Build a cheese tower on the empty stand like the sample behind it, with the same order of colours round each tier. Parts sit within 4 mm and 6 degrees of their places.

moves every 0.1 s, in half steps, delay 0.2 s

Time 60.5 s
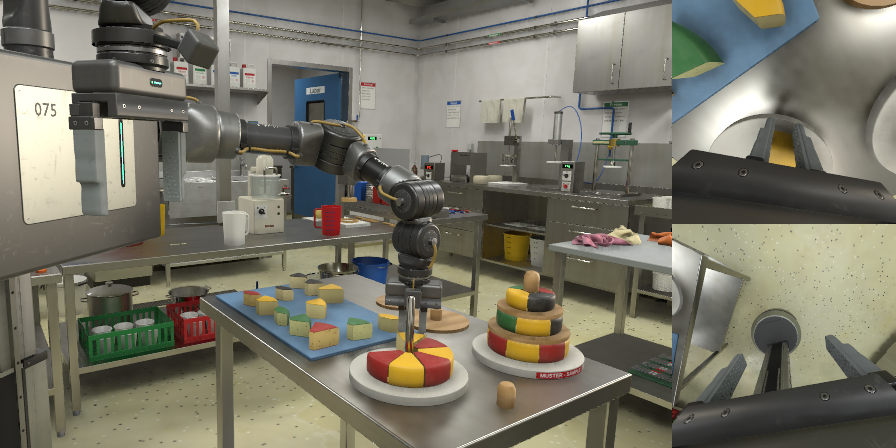C509 R452519382500600500471500404110e429441324 L541604514500600500598500481026e501505549

hold
L499500496
hold
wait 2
L499486514
L497474532500502500500
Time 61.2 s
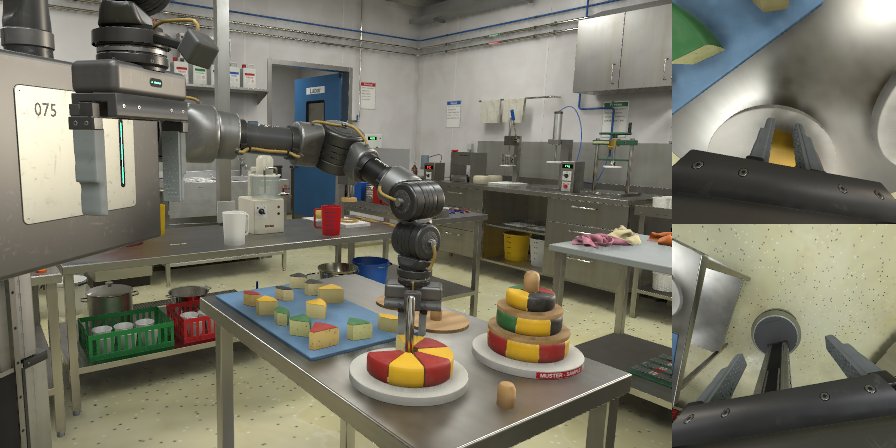C509 R452519382500600500471500404110e429441324 L541604510500600500598500481026e502506547

L485466568500508498500
L470470600500518500500
L457476624500528500500e436474597
L452482629500536500500e430478596
L450486626500540500500e422484588
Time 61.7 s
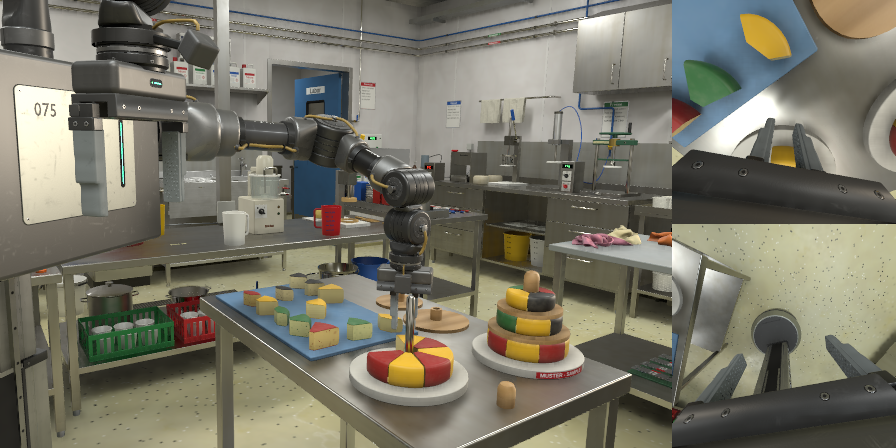C509 R452519382500600500471500404110e429441324 L537598525500600500596500473026e497502557

L450488626500544500540e419488583
L450488626500546500540e418492578
L449488624500546500540
L449486624500544500529
L448482626502544500500
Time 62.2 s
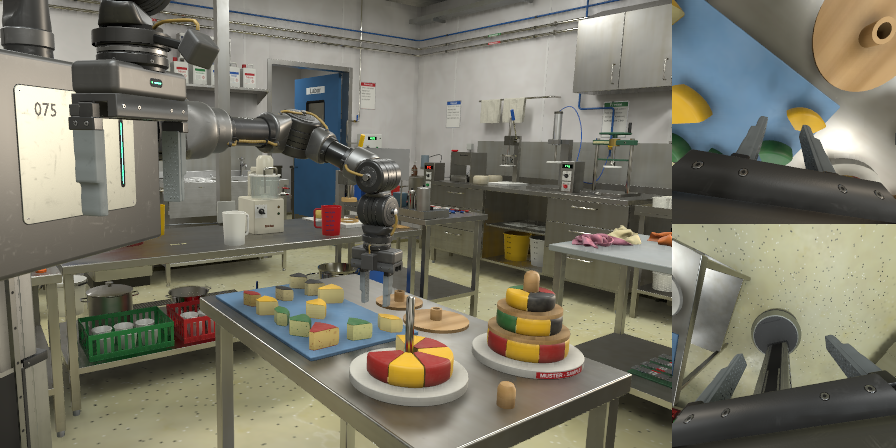C509 R452519382500600500471500404110e429441324 L524595556500600500581500441053e478498579

L450478626502542500500
L451478624502536500500
L451482622500528500500
L453492615500520500500
L461512594
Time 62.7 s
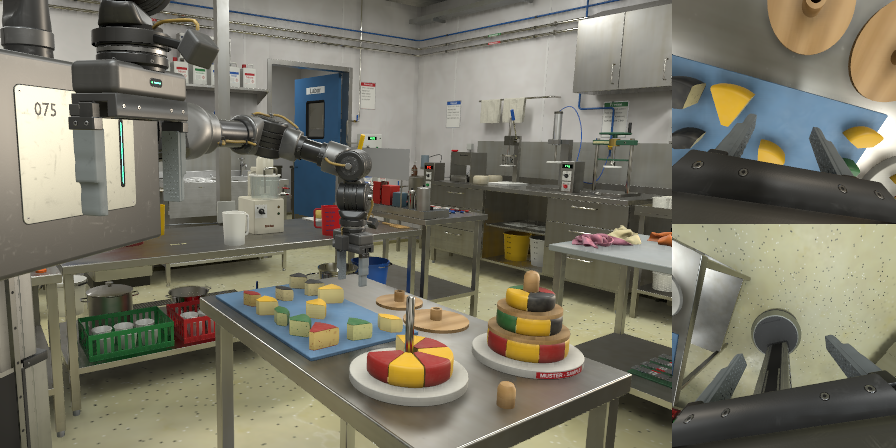C509 R452519382500600500471500404110e429441324 L511590586500600500557500418074e457500591

L473528568502504500500
L486534536
L497528514
L500518502
hold
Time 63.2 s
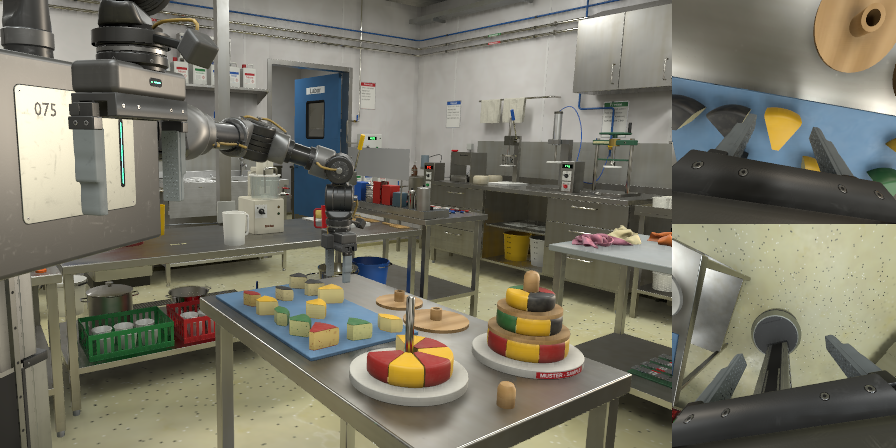C509 R452519382500600500471500404110e429441324 L504595604500600500551500414074e449502595

hold
hold
hold
L502522498500502500500
L502542498
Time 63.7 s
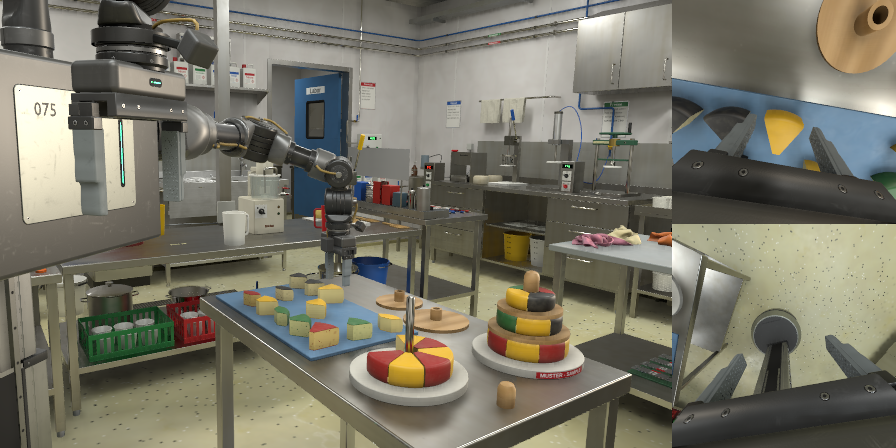C509 R452519382500600500471500404110e429441324 L504596604500600500551500414074e449502595

L500552500
L500544500500500500481
L500528500
hold
hold
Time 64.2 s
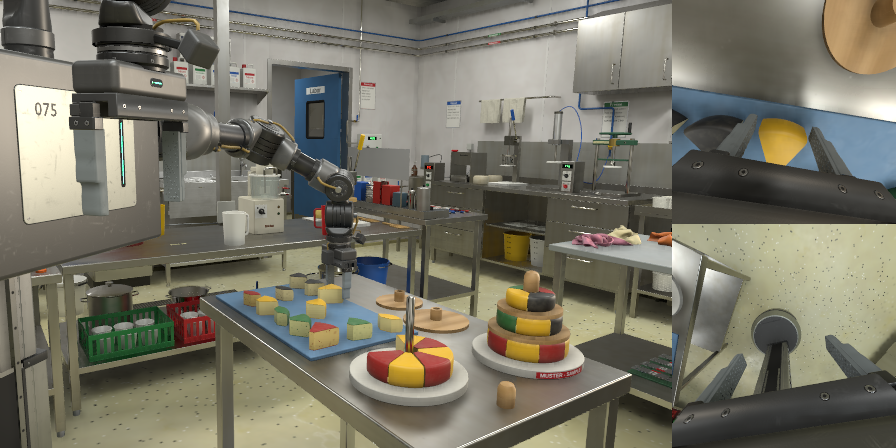C509 R452519382500600500471500404110e429441324 L504606604500600500550500414065e453503593

L498498498
L501482494500498500496
L506466483500492500500
L515454450500476500500
L523452413500458500500
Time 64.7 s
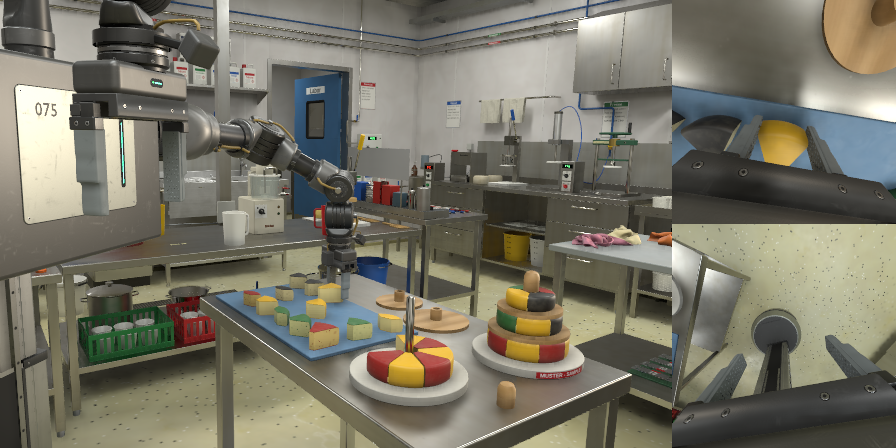C509 R453519382500600500471500404110e429441324 L505604603500600500551500414059e453503593

L532462388500440500500
L534474380500430500500
L533484382498422502500
L531488386498416502500
L528490389498412502500
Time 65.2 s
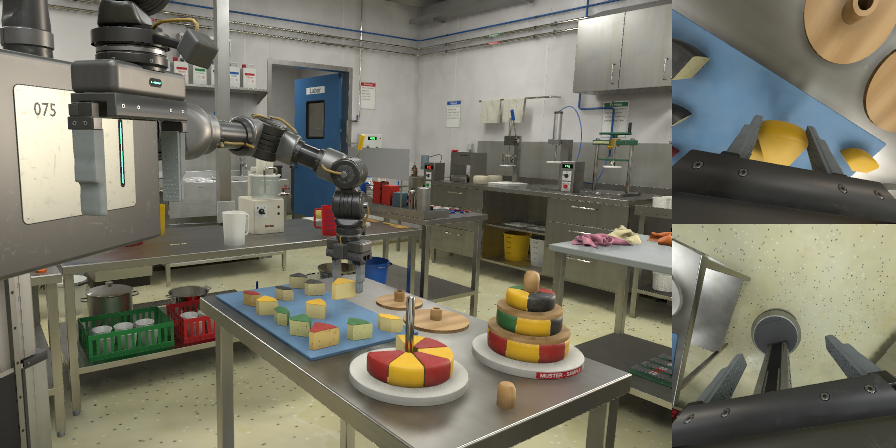C509 R452519382500600500471500404110e429441324 L511595581501600501582500443059e456501592

L524492391500412500500
L519492392500410500500
L515492391500410500500e555494461
L509490391498410500500e558494459
L506490389498410500500e559494455
